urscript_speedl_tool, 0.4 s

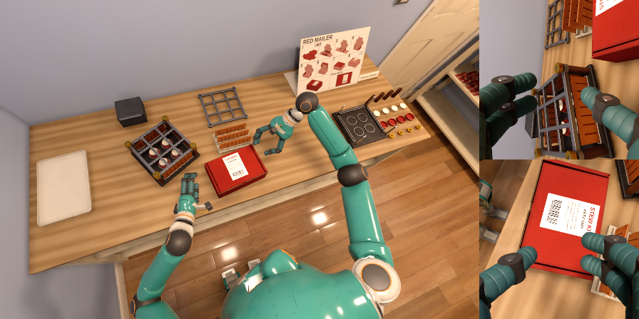R 151 744 388, -48 84 -26, -65 -14 75, 39, tips 0 -29 145, 12 28 146, -12 27 146. L -102 765 245, 6 41 91, 20 89 -42, 39, tips 0 29 146, 12 -28 146, -12 -28 146. Base. Camera 974, 8 91 40, 100 -8 0

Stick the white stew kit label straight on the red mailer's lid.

halt
